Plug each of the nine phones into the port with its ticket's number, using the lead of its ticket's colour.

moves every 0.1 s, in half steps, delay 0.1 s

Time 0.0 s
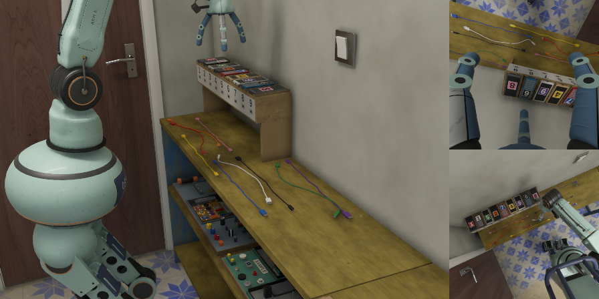C522 R494572655499600500492500600142t500418647i571541647m429541647e424497605

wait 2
R502500496 B500500502
R506500494500502500500 B500500505
R507500489500504500500 B500500508
R509500487500504500500 B500500509
R509500485500504500500 B500500511
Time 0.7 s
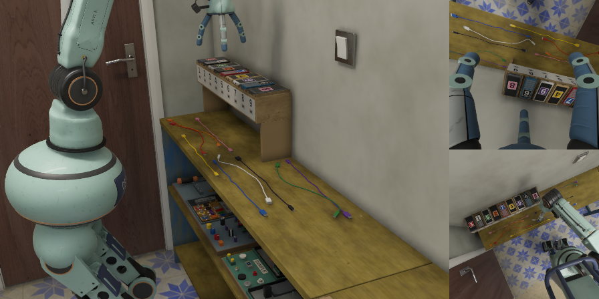C522 R494572655499600500492500600142t500418647i571541647m429541647e424497605

R511500481500506500500 B500500514
R513500479500506500500 B500500516
R515500477500506500500 B500500517
R516500475500508500500 B500500519
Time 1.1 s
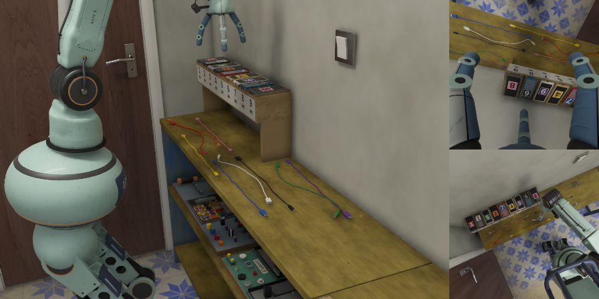C522 R494572655499600500491500600142t500418647i571541647m429541647e424497605

R518500473500510500500 B500500520
R518500471500508500500 B500500521
R520500471500508500500 B500500522
R520500471500510500500 B500500524
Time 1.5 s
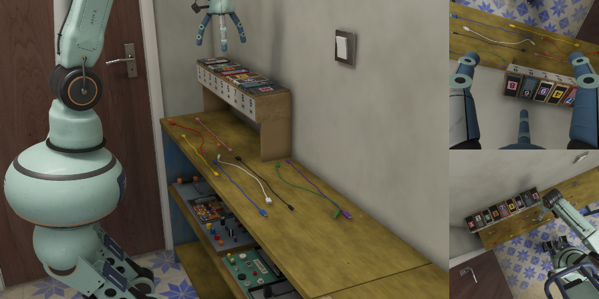C522 R494572655499600500492500600142t500418647i571541647m429541647e424497605

R520500469498510500500 B500500524
R520500469498508498500 B500500523
R520500469500510498500 B500500524
R520500469500510500500 B500500524
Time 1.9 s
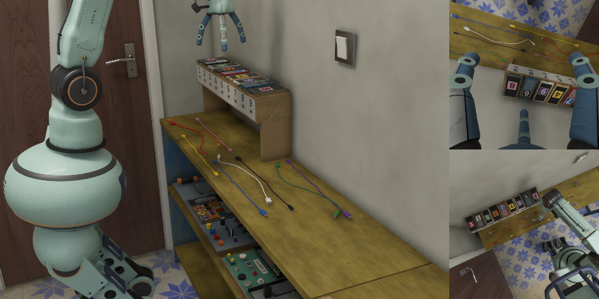C522 R495572655499600500491500600142t500418647i571541647m429541647e424497605

R520500469500510500500 B500500523
R520500471500508500500 B500500522
R518500471500508500500 B500500522
R516500473500508500500 B500500521
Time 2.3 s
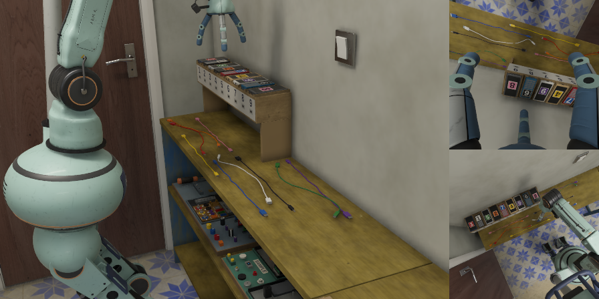C522 R494572655499600500492500600142t500418647i571541647m429541647e423497606

R515500477500508500500 B500500519
R515500477500506500500 B500500517
R515500479498506500500 B500500515
R513500481498506500500 B500500514
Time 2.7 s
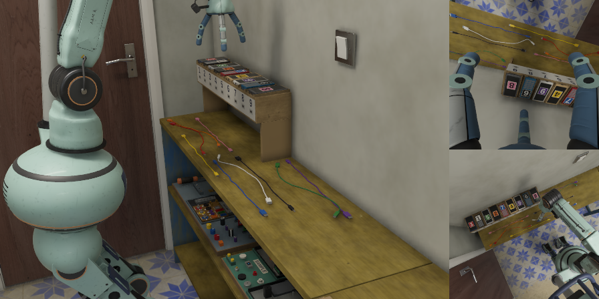C522 R494572655499600500491500600142t500418647i571541647m429541647e423497606

R509500485500504500500 B500500512
R507500489500504500500 B500500510
R505500492 B500500507
R506500494 B500500505
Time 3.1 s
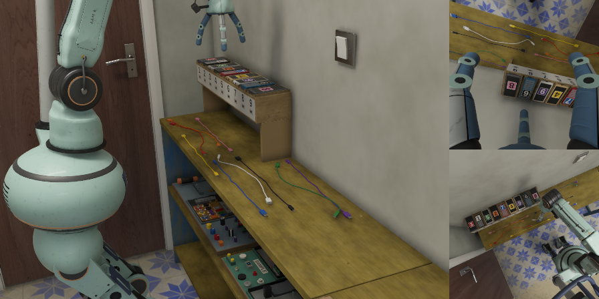C522 R494572655499600500491500600142t500418647i571541647m429541647e423497606

hold
hold
hold
R500500500
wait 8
Rt500512500i490494500m510494500
hold
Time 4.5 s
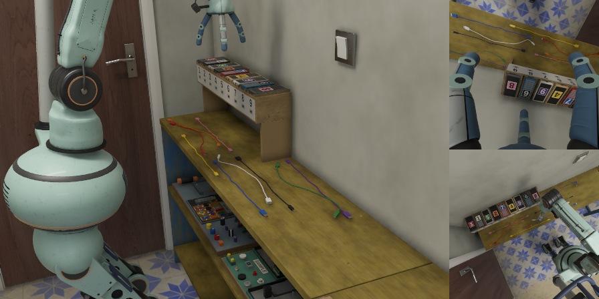C522 R494572655499600500491500600141t500421647i568539647m432539647e423497606

Rt500510499i491495499m509495499
Rt500507499i491495499m509495499
Rt500506500i490495500m510495500
Rt500505500i490494500m510494500
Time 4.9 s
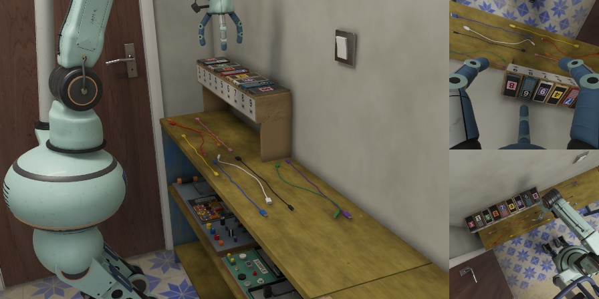C522 R494572655499600500491500600112t500435646i554532647m446532647e423497606

Rt500506500i489494500m511494500
Rt500507500i490494500m510494500
Rt500508500i490494500m510494500
Rt500509500i490494495m510494495
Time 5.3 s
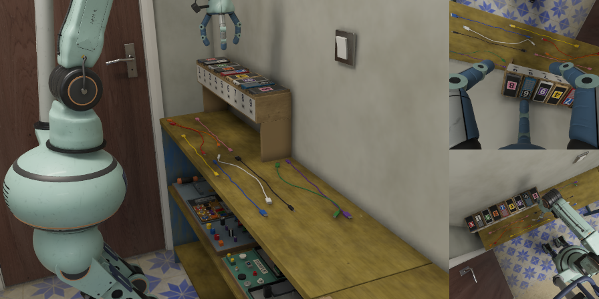C522 R494572655499600500491500600087t500443647i542524647m458524647e423497606

Rt500509500i490494492m510494492
Rt500509500i488493487m512493487
Rt500511495i490494490m510494490
Rt500512491i491495494m509495494
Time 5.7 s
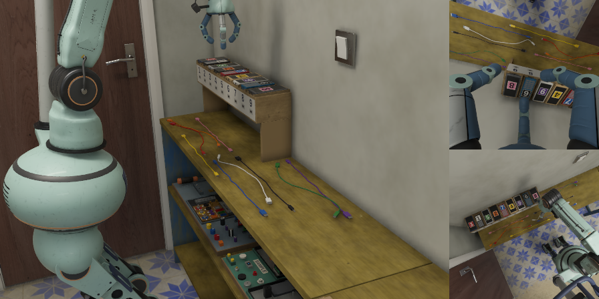C522 R494572655499600500491500600056t500455645i527516634m473516634e423497606

Rt500512489i491495498m509495498
Rt500513491i495497500m505497500
Ri496498500m504498500
Rt500507498i498499500m502499500
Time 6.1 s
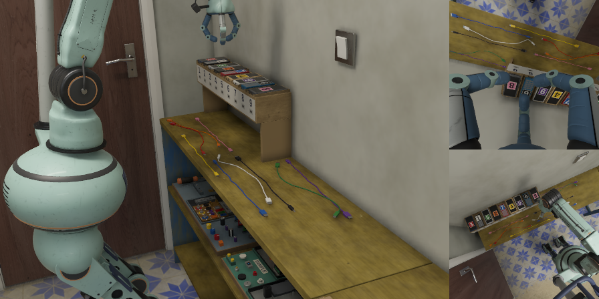C522 R494572655499600500491500600034t500471633i520512633m480512633e423497606

Rt500505499i498499500m502499500
Rt500504500
Rt500504500
Rt500504499i498499499m502499499
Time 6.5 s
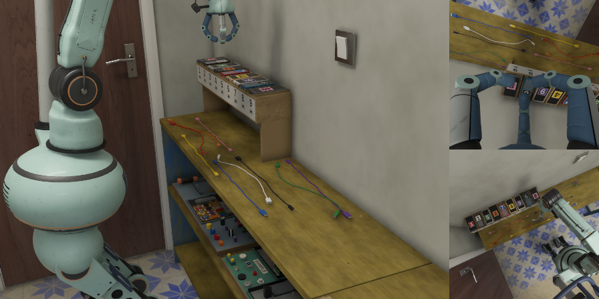C522 R494572655499600500491500600028t500477633i518511633m482511633e423497606

Rt500500499i500499500m500499500
Rt500501500i501500500m499500500
Ri501500500m499500500
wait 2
B500501500
B500504500
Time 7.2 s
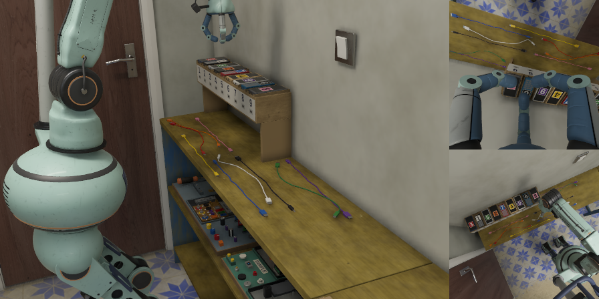C522 R494572655499600500491500600026t500479633i518510632m482510632e423497606

B499508500
B499512500
B499516500
B498519500
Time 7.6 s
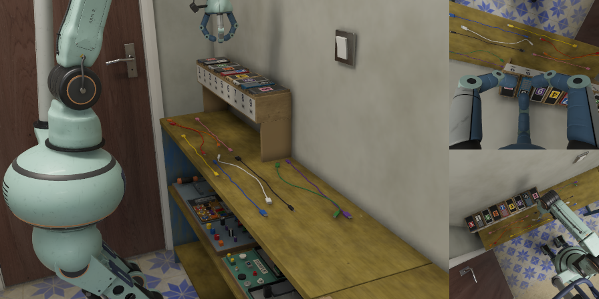C522 R492572659499600500491500600026t500479633i518510632m482510632e421497611

B498523500
B498526500
B498529500
B497532500
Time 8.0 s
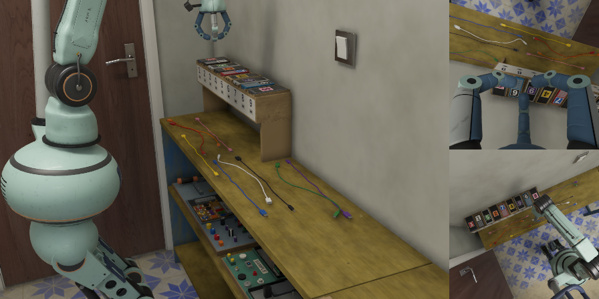C522 R486572669499600500491500600026t500479633i518510632m482510632e415497620

B497534500
B497535500
B497536500
B497538500
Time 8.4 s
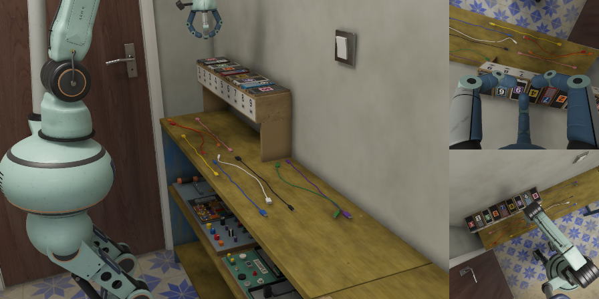C522 R479572682499600500491500600026t500479633i518510632m482510632e408497633

B497538500
B497538500
B497538500
B497537500
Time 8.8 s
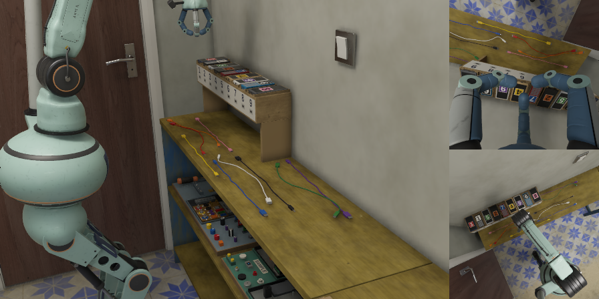C522 R470572697499600500491500600026t500479633i518510632m482510632e399497648

B497536500
B497535500
B497533500
B497530501
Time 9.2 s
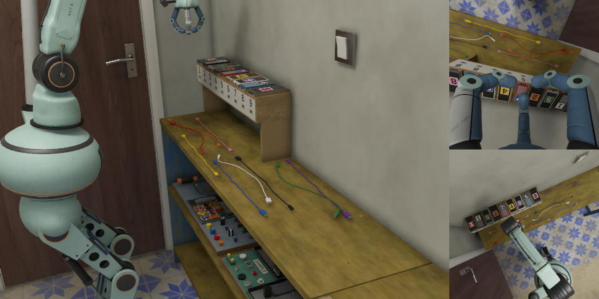C522 R463572710499600500491500600026t500479633i518510632m482510632e392497661

B497527501
B498524500
B499521499
B499518500
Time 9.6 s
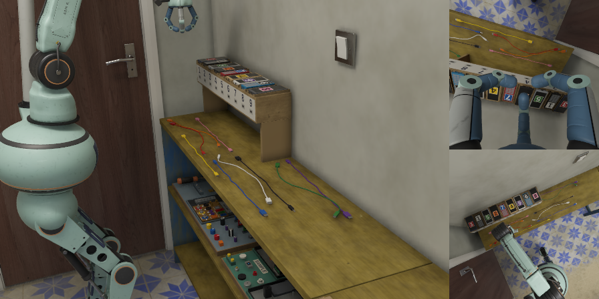C522 R457572719499600500491500600026t500479633i518510632m482510632e386497670

B499514500
B499510500
B499505500
hold
